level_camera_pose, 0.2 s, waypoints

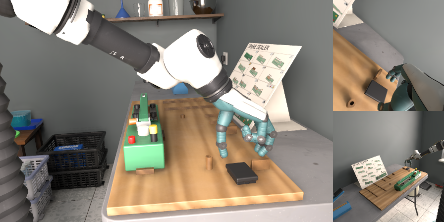R 144 231 513, 0 100 0, 99 0 12, 60, tips 15 10 125, 24 85 125, 6 85 125, -10 40 66, -21 39 60. Base. Camera 315, -1 27 96, 100 5 0
R536558378500600500599500512060t500500500i500500500m500500500r500500500l500500500 B500500500

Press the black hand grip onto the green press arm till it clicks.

R536563379500600500599500512060
